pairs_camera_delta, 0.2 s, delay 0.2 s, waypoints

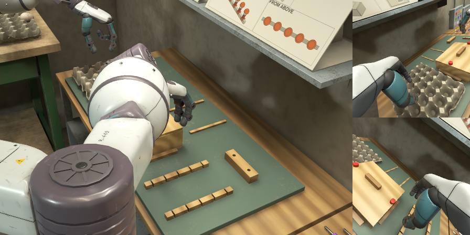R -24 18 1062, -1 81 58, 73 -39 56, 70, tips 21 13 153, 30 103 155, 6 103 154. L -265 -252 1416, 7 91 41, -99 11 -7, 24, tips 21 -27 153, 22 -89 155, 8 -55 92. Base. Camera 801, 2 -81 -58

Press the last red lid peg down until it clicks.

R: position x=+53 y=+51 z=-73 rotation rx=+0.1 ry=-4.3 rz=-2.9 grip=+1 thumb thumb_x=+0 thumb_y=+0 thumb_z=+0 index index_x=+0 index_y=+0 index_z=+0 middle middle_x=+0 middle_y=+0 middle_z=+0 | L: position x=+0 y=+2 z=+0 rotation rx=+0.0 ry=-0.1 rz=+0.1 grip=-1 thumb thumb_x=+0 thumb_y=+0 thumb_z=+0 index index_x=+0 index_y=+0 index_z=+0 middle middle_x=+0 middle_y=+0 middle_z=+0 | base forward=+0 left=+0 turn_left=+0.0
